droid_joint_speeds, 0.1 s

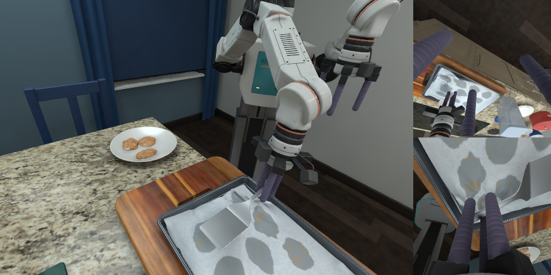R joints 129 -15 2 64 18 -69 140, 761 -112 128, 11 -13 -99, 95 -28 14, 20. L joints 161 14 33 103 0 -82 61, 525 98 291, 0 0 -100, 0 100 0, 116. Torso joints 768. Camera 1158 -252 515, -85 -3 -52, -8 99 7

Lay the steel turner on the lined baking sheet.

[-0.50, -0.05, -0.02, -0.94, 0.11, -0.57, 0.19, 1.00, 0.00, 0.00, 0.00, 0.00, 0.00, 0.00, 0.00, 0.00, 0.000]
